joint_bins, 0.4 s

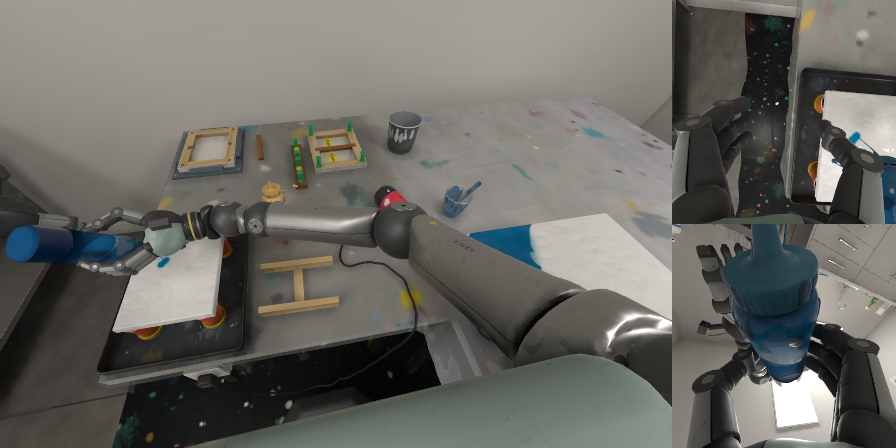R joints 63 -3 -88 65 0 38 -51, 476 364 252, -23 96 14, -90 -15 -42, 48, tips 0 -34 145, 23 31 146, 0 31 146, -23 31 146. L joints 109 78 -103 99 -72 -4 -160, 571 495 207, 41 0 -91, -1 -100 0, 76, tips 0 48 145, 23 -46 147, 0 -46 146, -23 -46 147. Torso joints 666. Base. Camera 130 -11 647, 62 -13 -78, -19 -98 0

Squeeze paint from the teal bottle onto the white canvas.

128 128 128 125 128 130 128 66 128 128 128 128 127 128 128 127 128 128 128 128 128 128 128 128 128 128 128 155 128 128 128 128 128 128 128 128 128 128 128 128 128 128 128 128
